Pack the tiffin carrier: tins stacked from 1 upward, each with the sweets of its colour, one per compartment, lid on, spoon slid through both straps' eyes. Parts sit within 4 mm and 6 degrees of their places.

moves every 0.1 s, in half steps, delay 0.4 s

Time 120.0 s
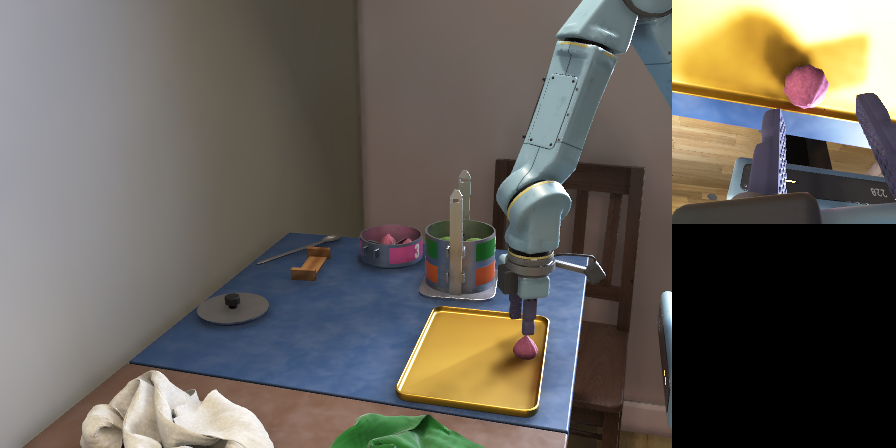C519 R565632498499600501489499599045e601509512

R497512500
R497526500
R497536500
R499538501
R500528506
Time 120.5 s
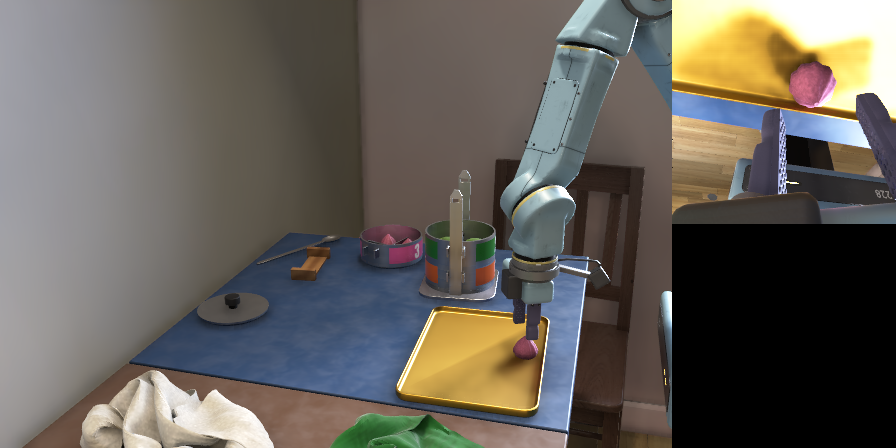C519 R565633497499600501489499599045e601510512

R500518508
R500508506
hold
hold
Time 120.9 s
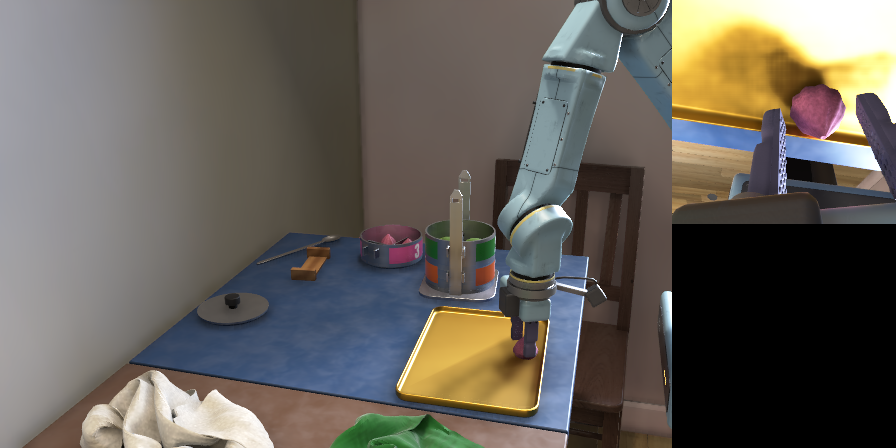C519 R565641497499600500489499599045e595514510

R500500500499500499489
hold
hold
hold
hold
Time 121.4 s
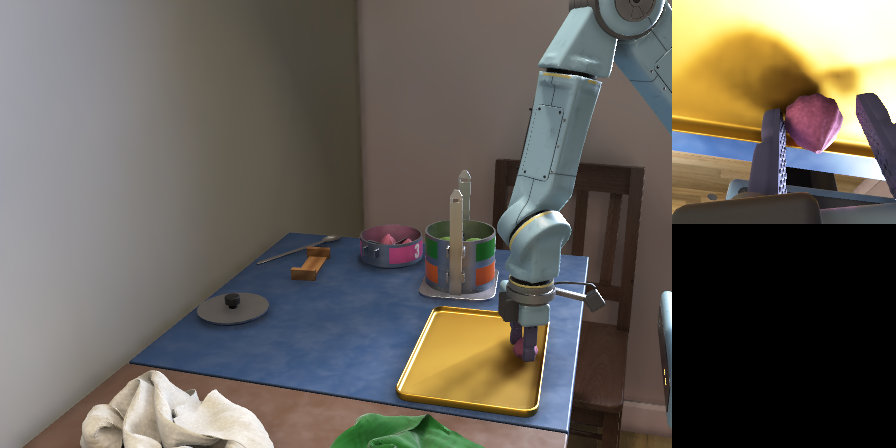C519 R565642498499600500489499599045e593515509

hold
R500480500
R493462504
R463464520501500501500
R431478539
